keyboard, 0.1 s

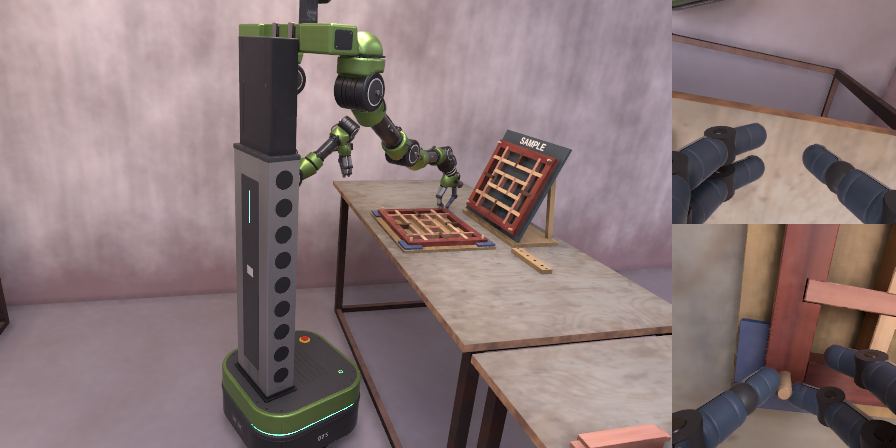R 522 636 2046, -5 100 -2, -88 -5 -46, 15, tips 0 -11 146, 12 34 147, -12 9 145. L 68 533 2132, 10 99 10, -34 -7 94, 23, tips 0 21 145, 12 -20 147, -12 -19 146. Base. Camera 677, 2 34 94, 100 -5 0

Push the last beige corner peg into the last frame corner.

R> f1 x15
